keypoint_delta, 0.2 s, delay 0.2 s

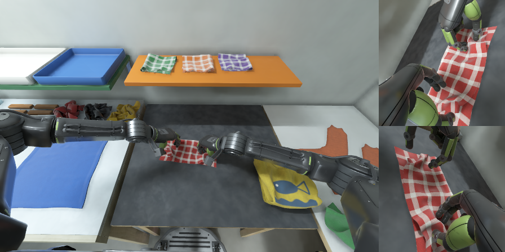R 74 594 345, -1 100 1, -62 -2 78, 20, tips 16 31 124, 24 69 125, 6 64 125, -10 40 65, -21 39 58. L -87 568 361, 0 100 1, -76 1 -65, 49, tips 15 -15 124, 23 -79 125, 6 -79 125, -10 -40 66, -21 -39 59. Base. Camera 610, 0 75 66, 100 0 0

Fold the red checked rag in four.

R500500500503500496497500503t500499501m500500500r500500500l500500500 L504501503496500499505499502t500501500i500500500m500500500r500500500l500500500 B500500500
